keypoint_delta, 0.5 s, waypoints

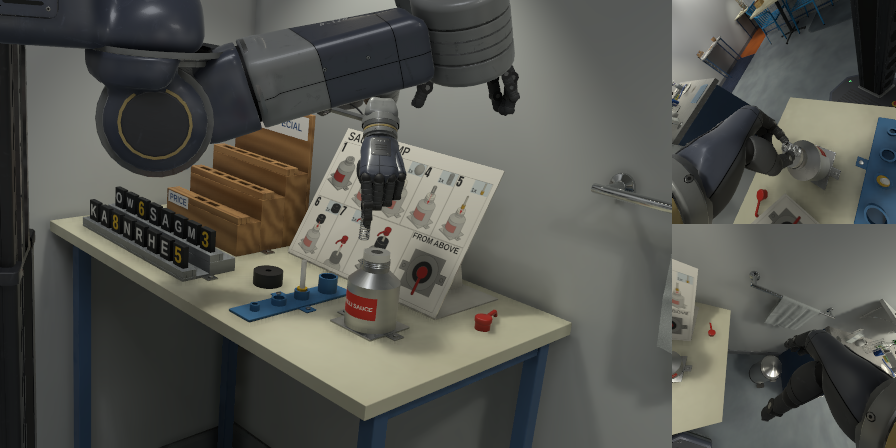R 182 154 1135, 0 100 0, 98 0 22, 96, tips 15 -12 123, 21 106 124, 4 106 125, -13 107 122, -28 104 102. L 86 394 1368, -1 100 0, -5 0 100, 4, tips 15 -34 124, 15 -62 125, 7 -45 63, -10 -42 56, -22 -41 51. Base. Camera 589, 2 29 96, 100 -8 0

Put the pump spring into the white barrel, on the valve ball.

R500500500 L523510493501501495500501504t502484494i503517494m500500500r500499500l500500500 B500500500
